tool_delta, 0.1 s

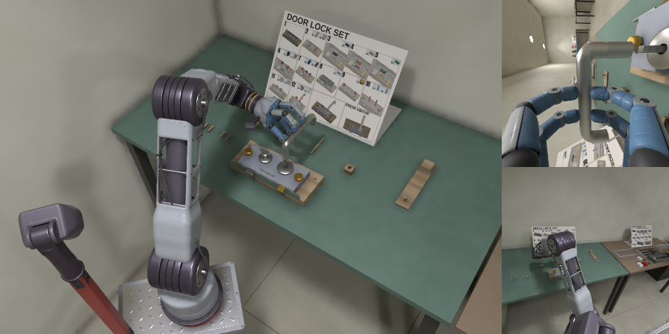R 44 985 931, 78 13 -61, -10 99 8, 13, tips 19 -15 130, 18 14 130, -18 14 130, -18 -15 130. Base. Camera 1143, -8 77 63, 100 10 0

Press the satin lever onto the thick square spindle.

R499511498501500500487t499517488i500472479m500472479r500529478 B500500500
